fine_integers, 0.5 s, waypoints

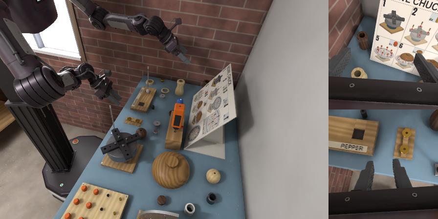R 368 -78 92, 64 -6 -76, -10 -99 0, 32. L 713 18 297, 77 -6 -63, -8 -100 0, 110. Base. Camera 484 -788 680, 13 73 -67, 99 -11 8
36817,-7802,9161,29170,-1501,10650,3204,71345,1770,29684,28009,-1180,13369,11000,0,0,0

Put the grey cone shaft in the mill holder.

28824,-21136,7336,29221,-1376,10670,3204,71309,1642,29718,28009,-1177,13368,11000,2,18,4
